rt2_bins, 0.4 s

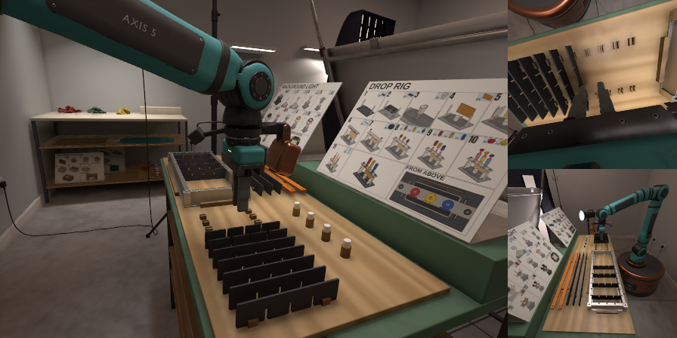R 562 74 86, 0 1 -100, 18 98 1, 20. Camera 314 -360 299, 52 81 -27, 85 -53 5

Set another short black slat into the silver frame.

0 125 113 117 128 128 128 209
